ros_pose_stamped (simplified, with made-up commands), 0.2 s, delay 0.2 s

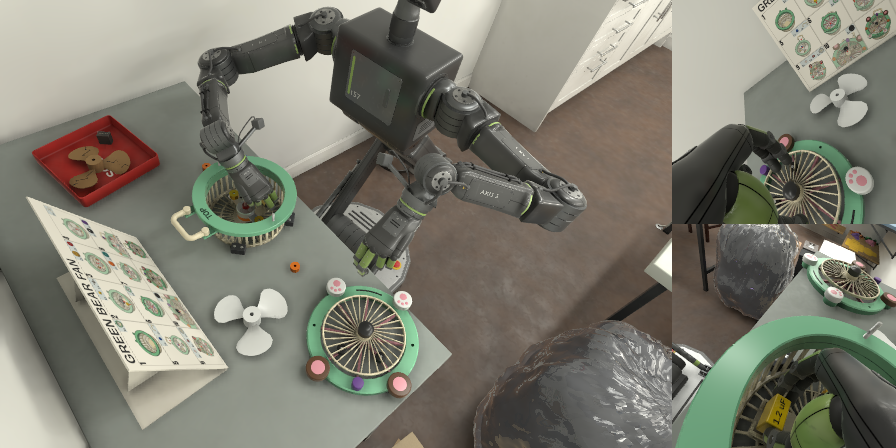R 414 -54 43, -29 -9 -95, 4 99 -10, 28, tips 15 23 124, 24 67 125, 6 67 125, -10 43 56, -21 42 51. L 440 316 198, 0 0 -100, -100 0 0, 52, tips 15 -13 124, 24 -80 125, 6 -80 125, -10 -41 66, -22 -39 60. Base. Camera 921 536 962, -50 -35 -79, -68 72 12
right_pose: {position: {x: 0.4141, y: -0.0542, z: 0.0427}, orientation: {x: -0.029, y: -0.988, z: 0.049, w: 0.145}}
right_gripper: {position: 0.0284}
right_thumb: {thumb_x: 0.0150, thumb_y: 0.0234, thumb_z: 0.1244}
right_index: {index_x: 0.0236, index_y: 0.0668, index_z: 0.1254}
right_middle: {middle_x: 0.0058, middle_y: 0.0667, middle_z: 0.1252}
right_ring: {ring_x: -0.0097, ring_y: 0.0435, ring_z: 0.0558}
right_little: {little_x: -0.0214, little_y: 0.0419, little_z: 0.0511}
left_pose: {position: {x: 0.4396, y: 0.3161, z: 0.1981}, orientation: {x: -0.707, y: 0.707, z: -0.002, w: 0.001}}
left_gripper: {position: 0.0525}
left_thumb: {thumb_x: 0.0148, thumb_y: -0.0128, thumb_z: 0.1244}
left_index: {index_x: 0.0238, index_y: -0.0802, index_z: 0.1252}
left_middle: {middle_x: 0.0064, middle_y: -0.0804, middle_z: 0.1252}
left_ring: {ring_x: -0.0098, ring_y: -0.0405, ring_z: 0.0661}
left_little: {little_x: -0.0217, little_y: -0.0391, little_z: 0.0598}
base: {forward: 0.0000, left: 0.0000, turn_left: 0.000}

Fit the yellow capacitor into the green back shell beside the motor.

right_pose: {position: {x: 0.4114, y: -0.0585, z: 0.0398}, orientation: {x: -0.029, y: -0.996, z: 0.007, w: 0.089}}
right_gripper: {position: 0.0137}
right_thumb: {thumb_x: 0.0179, thumb_y: 0.0486, thumb_z: 0.1173}
right_index: {index_x: 0.0220, index_y: 0.0542, index_z: 0.1216}
right_middle: {middle_x: 0.0055, middle_y: 0.0553, middle_z: 0.1207}
right_ring: {ring_x: -0.0099, ring_y: 0.0428, ring_z: 0.0559}
right_little: {little_x: -0.0213, little_y: 0.0408, little_z: 0.0520}
left_pose: {position: {x: 0.4399, y: 0.3156, z: 0.1982}, orientation: {x: -0.707, y: 0.707, z: -0.002, w: 0.001}}
left_gripper: {position: 0.0524}
left_thumb: {thumb_x: 0.0149, thumb_y: -0.0134, thumb_z: 0.1245}
left_index: {index_x: 0.0244, index_y: -0.0797, index_z: 0.1254}
left_middle: {middle_x: 0.0064, middle_y: -0.0804, middle_z: 0.1256}
left_ring: {ring_x: -0.0098, ring_y: -0.0406, ring_z: 0.0662}
left_little: {little_x: -0.0215, little_y: -0.0391, little_z: 0.0598}
base: {forward: 0.0001, left: 0.0002, turn_left: 0.000}
